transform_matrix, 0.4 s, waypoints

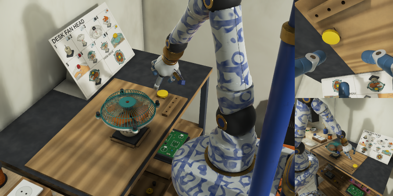R 427 -253 136, 38 -25 -89, 79 59 17, 59, tips 0 -38 147, 32 19 147, -32 19 146. Base. Camera -107 801 960, 39 -69 -61, -88 -47 -4
matrix: -0.479 0.791 0.381 0.427 0.769 0.587 -0.252 -0.253 -0.423 0.172 -0.890 0.136; gripper: 0.059; thumb: 0.000 -0.038 0.147; index: 0.032 0.019 0.147; middle: -0.032 0.019 0.146
base: 0.000 0.000 0.000

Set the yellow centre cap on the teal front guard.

matrix: -0.499 0.867 -0.002 0.450 0.866 0.499 0.008 -0.308 0.008 0.002 -1.000 0.060; gripper: 0.060; middle: -0.032 0.019 0.147
